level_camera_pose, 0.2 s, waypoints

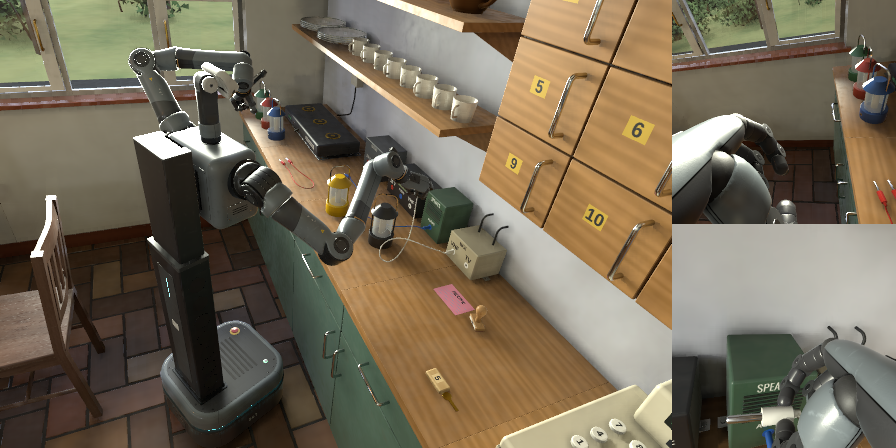R 365 803 1391, 20 88 42, 97 -11 -23, 2, tips 16 32 107, 25 56 108, 6 45 63, -14 42 57. L -305 658 1725, 32 91 26, 74 -7 -67, 13, tips 17 -26 107, 26 -67 109, 6 -44 75, -13 -40 67. Base. Camera 1892, 4 57 82, 100 -7 0
R591701598520588542597489477002t500500500i500500500m500500500r500500500 L424665681532591526574493433013t500500500i500500500m500500500r500500500 B500500500

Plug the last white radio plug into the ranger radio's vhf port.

R586703609519589541593496464000t503511495i499492495m500500501 L424664681532591526573493433013t500501501i500499500m500500501r500499500
